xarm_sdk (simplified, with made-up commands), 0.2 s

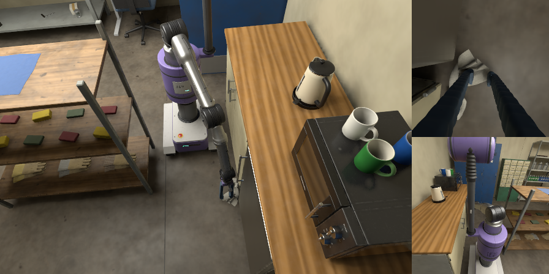R 707 250 37, -1 0 -100, 6 -100 0, 46. Camera 1406 129 1933, -56 0 -83, 8 100 -5
arm.set_servo_cartesian([706.7, 250.0, 37.2, 179.8, 0.4, 3.7])
arm.set_gripper_position(206)

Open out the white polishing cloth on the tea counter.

arm.set_servo_cartesian([706.3, 250.2, 34.4, 179.8, 0.4, 3.7])
